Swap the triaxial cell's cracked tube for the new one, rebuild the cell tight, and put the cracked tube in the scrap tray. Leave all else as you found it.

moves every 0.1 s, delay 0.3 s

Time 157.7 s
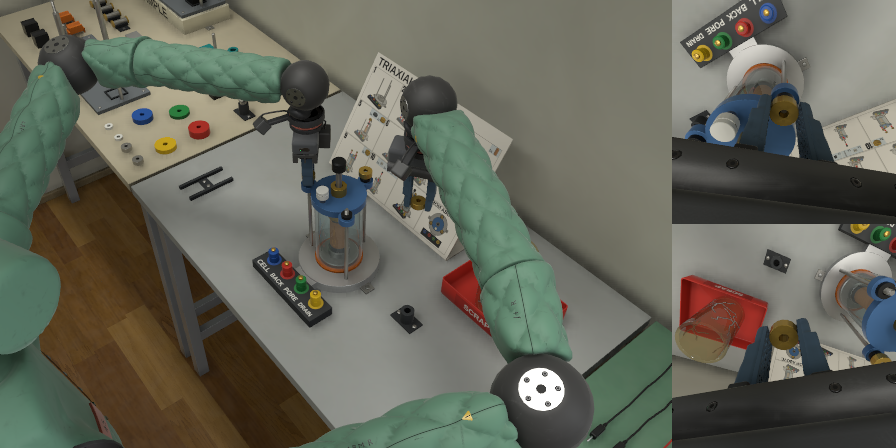C545 R539715477500600500405500531027e559679354 L488731515500600500515500599026e367688550

L499499498500555500500
L499499498500555500500e507511501
L499499498500554500500
L499499498500555500500e506509501
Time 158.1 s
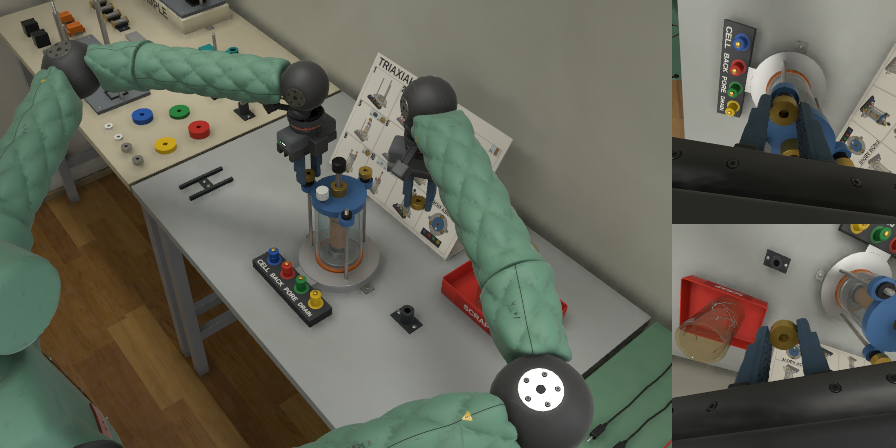C545 R539715477500600500405500531027e559679354 L488731515500600500576500565026e368691551

L499499498500554500500
L499499498500555500500e506510501
L499499498500555500500
L499499498500554500500e508509500
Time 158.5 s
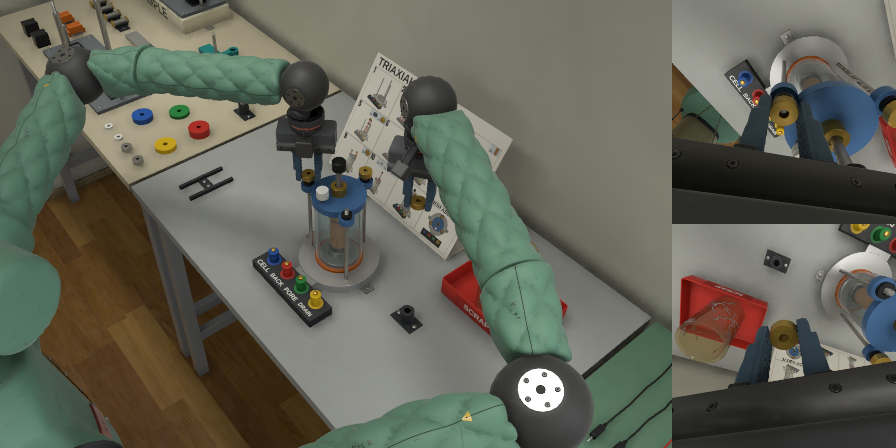C545 R539715477500600500405500531027e559679354 L488731515500600500598500480026e368694551

L499499498500555500500
L499499498500550500500
L499499498500533500500e506506500
L499499498500513500500
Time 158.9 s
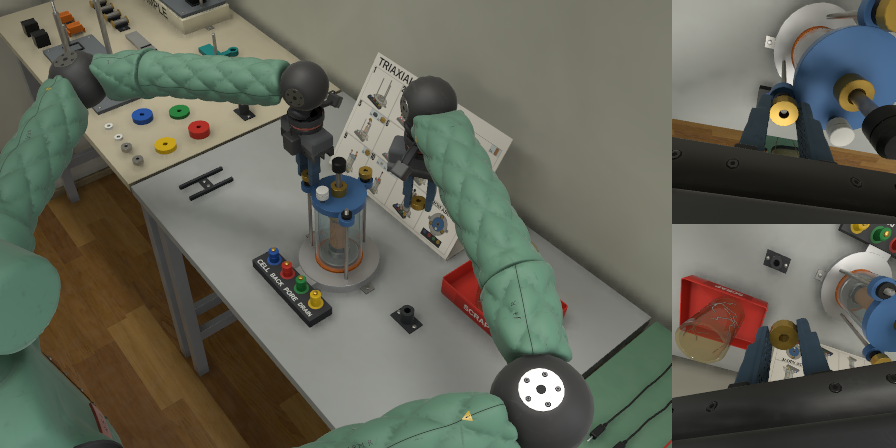C545 R539715477500600500405500532027e559679354 L488731515500600500552500415026e369697552

hold
hold
L499499498500498500510
L499499498500496500500
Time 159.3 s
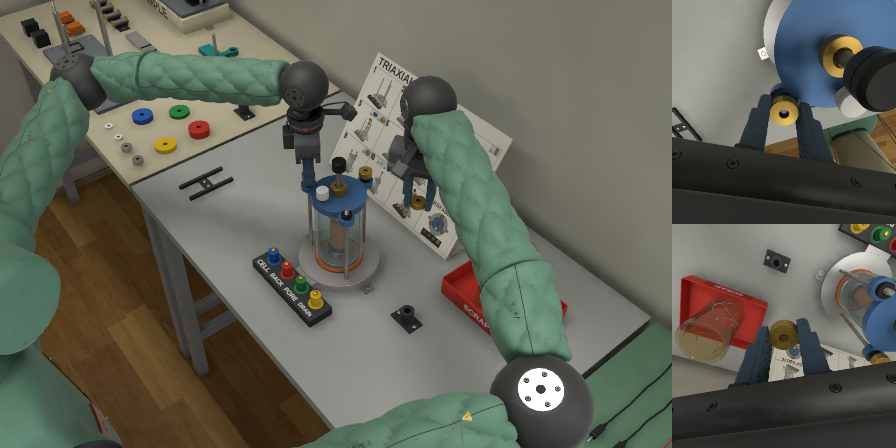C545 R539715477500600500405500531027e559679354 L488731515500600500507500400026e369699552

L499499498500489500500
L499499498500480500500
L500498499500465500500e506498499
L500498499500452500500
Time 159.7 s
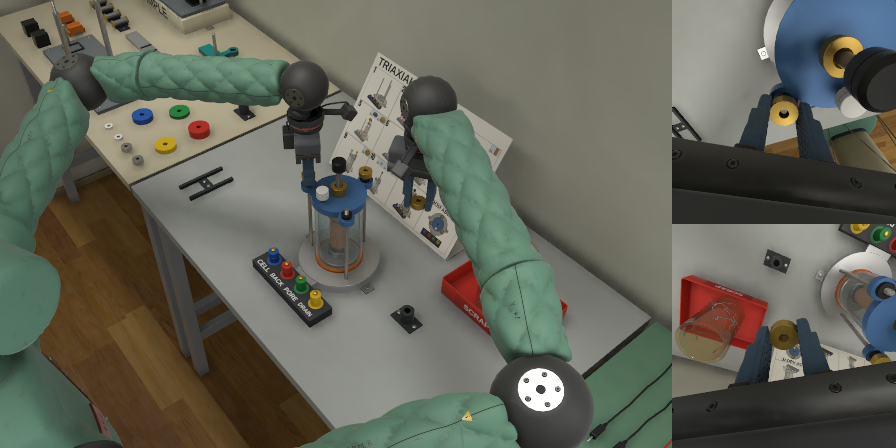C545 R539715477500600500405500531027e559679354 L488731515500600500508500400030e369699552

L500498499500447500500e504496499
L500499499500447500500
L500498498500446500500e504496499
L500498498500446500500
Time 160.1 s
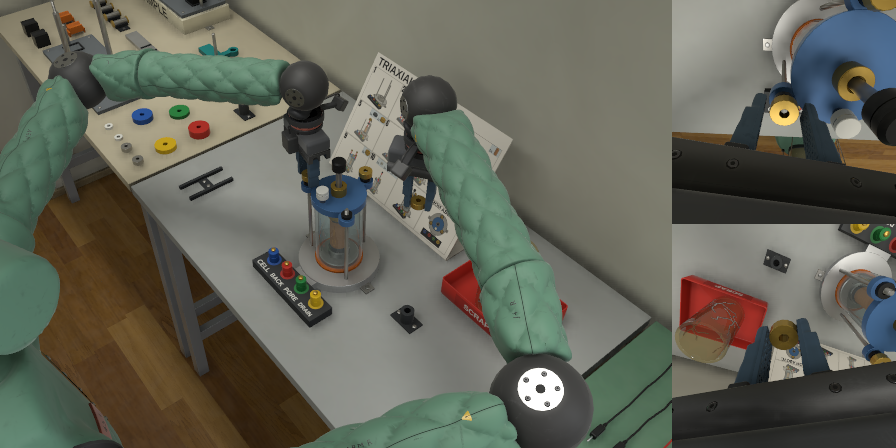C545 R539715477500600500405500531027e559679354 L488731515500600500555500416036e369697552

L500498499500446500500e504496499
L500499499500446500500
L500498498500447500500e503495499
L499498498500445500500
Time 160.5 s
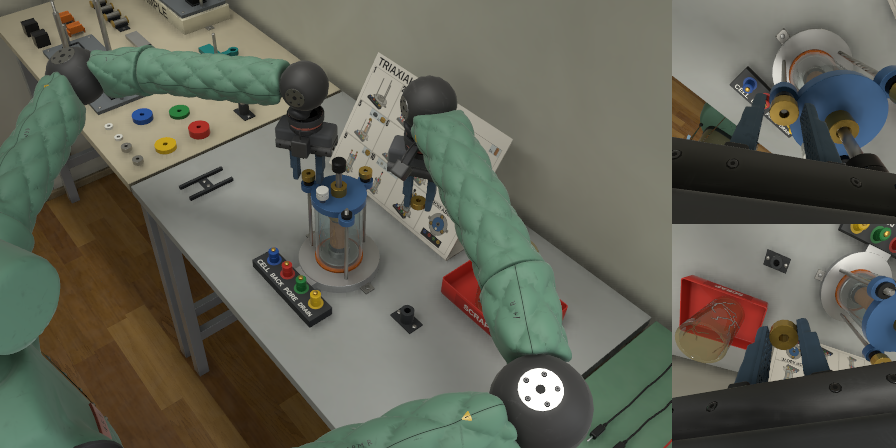C545 R539715477500600500405500531027e559679354 L488731515500600500598500481036e368695551

L499498499500446500500e503496499
L500498499500446500500
L500498498500446500500e506494498
L500499498500446500500
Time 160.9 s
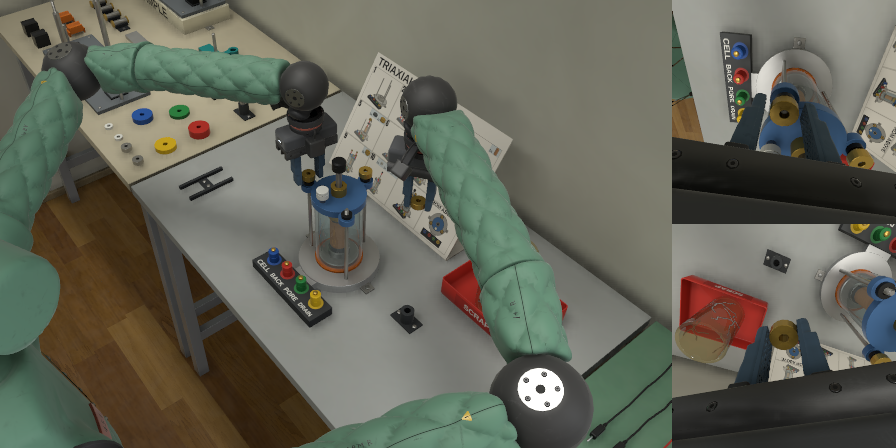C545 R539715477500600500405500531027e559679354 L488732515500600500581500558036e368691551

L500498498500446500500e505493498
L500498499500445500500
L500498499500446500500
L500499498500445500500e506494498
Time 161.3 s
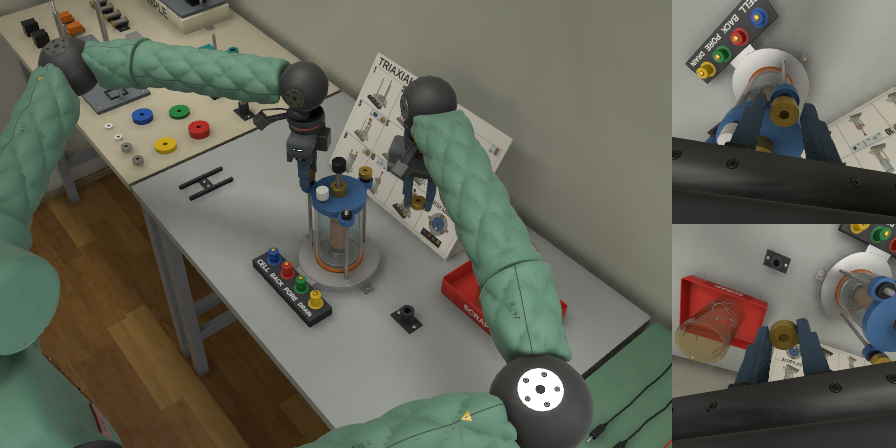C545 R539715477500600500405500531027e559679354 L488732515500600500514500599036e367688550

L500498498500447500500
L500497498500447500500
L499499499500446500500e504494498
L500498499500446500500
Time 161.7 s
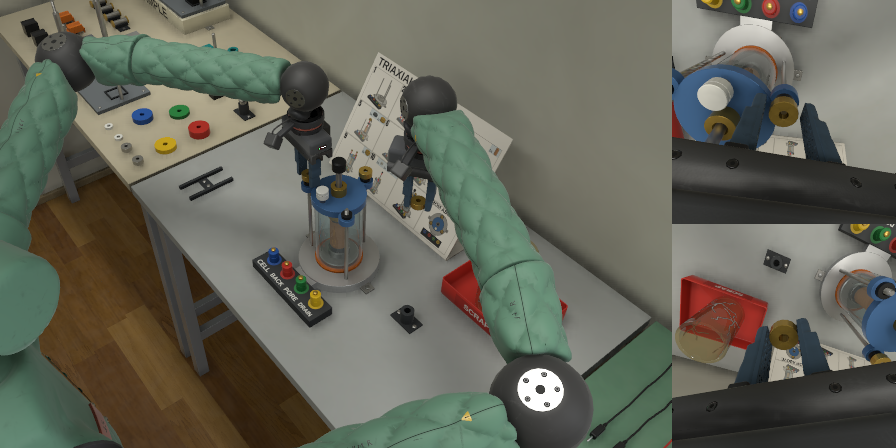C545 R539715477500600500405500531027e559679354 L488732515500600500445500584036e367684549

L500498498500446500500e505493498
L500498498500449500500
L499498499500468500500
L500499499500488500500
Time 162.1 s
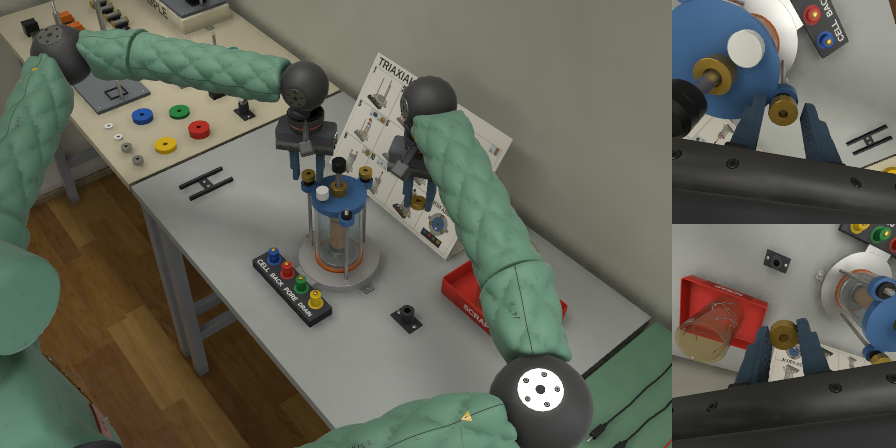C545 R539715477500600500405500531027e559679354 L488731515500600500400500509036e366681549

hold
L500498498
hold
hold
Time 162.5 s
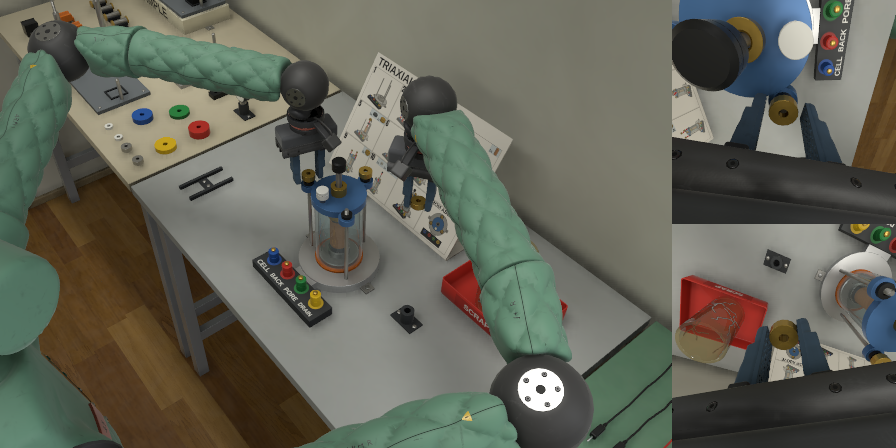C545 R539715477500600500405500531027e559679354 L488731515500600500408500461036e366679548

L499498498
hold
hold
hold
L500498498500501500463
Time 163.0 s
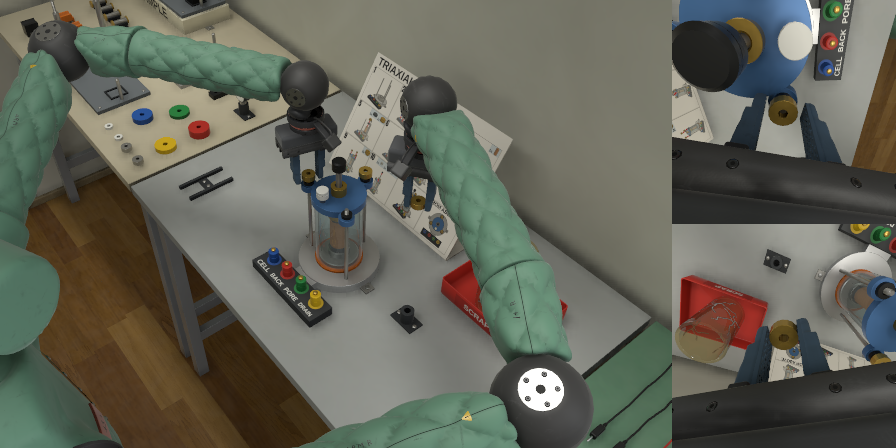C545 R539715477500600500405500531027e559679354 L488731515500600500408500461036e366679548

L500498498500504500500
L499499498500511500500e506502500
L499499498500520500500
L499499498500535500500
L499499498500548500500e508511502
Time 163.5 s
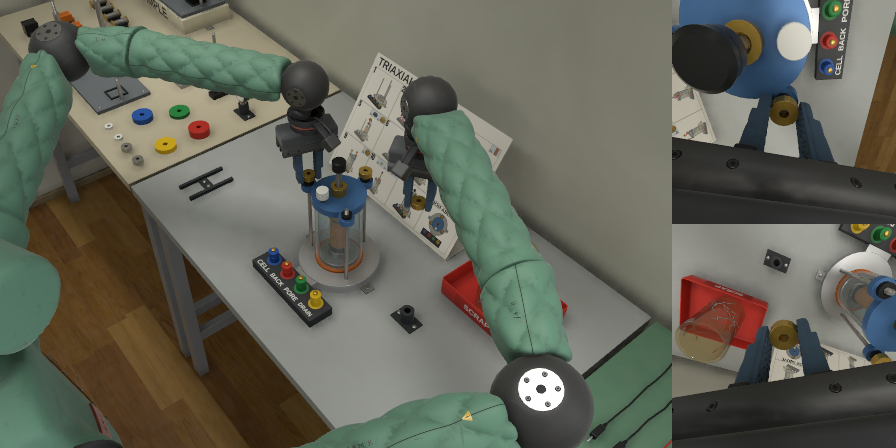C545 R539715477500600500405500532027e559679354 L488731515500600500406500466027e366679548

L499499498500554500500
L499499498500554500500
L499499498500555500500e506513503
L499499498500556500500
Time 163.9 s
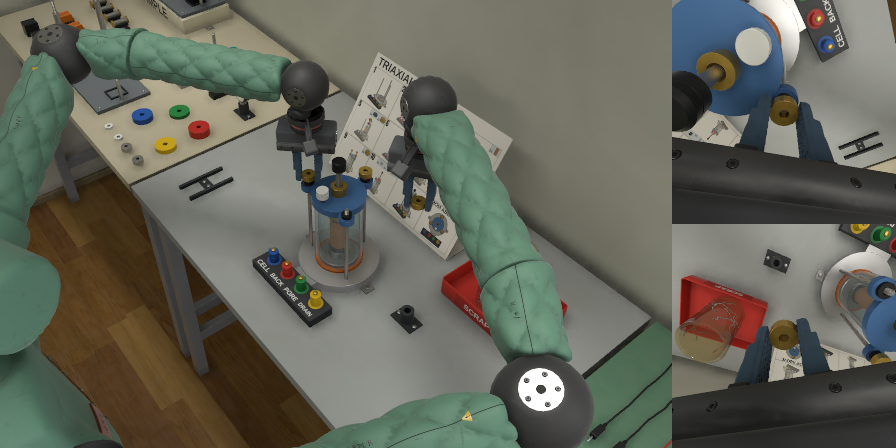C545 R539715477500600500405500532027e559679354 L488731515500600500401500511026e366680549

L499499498500555500500e506512502
L499499498500554500500
L499499498500555500500e506511502
L499499498500555500500
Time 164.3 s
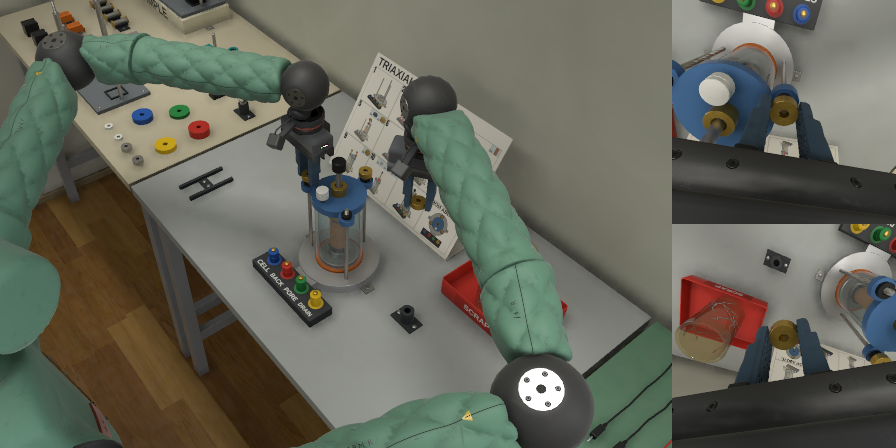C545 R539715477500600500405500531027e559679354 L488731515500600500440500580026e367685550

L499499498500555500500e506511502
L499499498500555500500
L499499498500555500500e507510501
L499499498500555500500
